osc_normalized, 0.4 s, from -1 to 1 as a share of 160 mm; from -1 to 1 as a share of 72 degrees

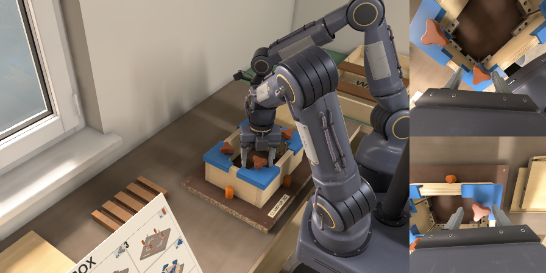R 455 -89 140, 0 0 -100, 8 -100 0, 68. L 345 93 140, 0 0 -100, -77 -64 1, 68. Base. Camera -67 907 908, 48 -64 -60, -80 -60 1

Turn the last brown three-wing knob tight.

[-0.025, -0.018, 0.003, 0.000, 0.000, 0.693, -0.23, -0.024, 0.011, -0.004, 0.002, 0.001, 0.690, -0.23, 0.000, 0.000, 0.000]
